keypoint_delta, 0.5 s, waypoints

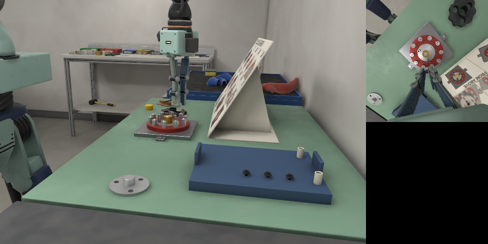R -8 183 840, 0 100 -1, 59 0 81, 13. Base. Camera 1137, 1 29 96, 100 -2 0

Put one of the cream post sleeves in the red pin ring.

R490514516500499506497499497
